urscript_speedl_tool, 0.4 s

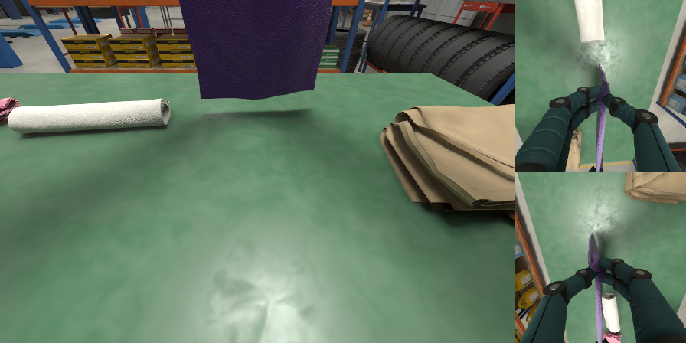R 99 -51 419, -2 100 9, 2 9 -100, 0, tips 0 -10 145, 12 5 147, -12 6 145. L -106 -51 419, 2 100 10, 0 -10 100, 0, tips 0 11 146, 12 -5 147, -12 -5 146. Base. Head 0 43. Camera 1038, 0 68 73, 100 0 0

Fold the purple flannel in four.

speedl(in_tool([0.002, 0.063, 0.020, -0.04, 0.00, 0.00]), a=5) # right
rq_move(255) # right
set_thumb([0.000, 0.000, 0.000]) # right
set_index([0.000, 0.000, 0.000]) # right
set_middle([0.000, 0.000, 0.000]) # right
speedl(in_tool([-0.002, -0.062, 0.008, 0.06, 0.00, 0.00]), a=5) # left
rq_move(255) # left
set_thumb([0.000, 0.000, 0.000]) # left
set_index([0.000, 0.000, 0.000]) # left
set_middle([0.000, 0.000, 0.000]) # left
set_base([0.000, 0.000, 0.000])
set_head([0.00, 0.00])
